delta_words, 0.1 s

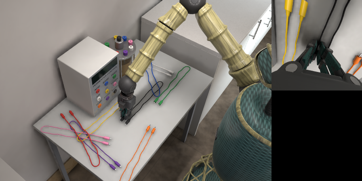R -28 1264 904, -3 100 -4, 82 0 -58, 12. Base. Camera 1283, 1 76 65, 100 -2 0

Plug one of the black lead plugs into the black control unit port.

R left 1 up 25 near 1 tipaway 0 close 12 B500500500
